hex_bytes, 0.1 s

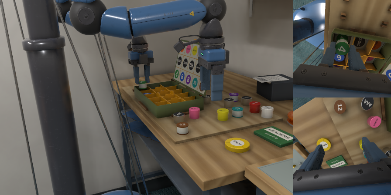R 169 239 767, 0 100 0, -9 0 100, 94. L -36 291 1139, 0 100 0, 95 0 31, 34. Base. Camera 376, -2 31 95, 100 6 0

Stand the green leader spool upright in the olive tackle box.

80080080080080080000080B804801800800800FF5800800800
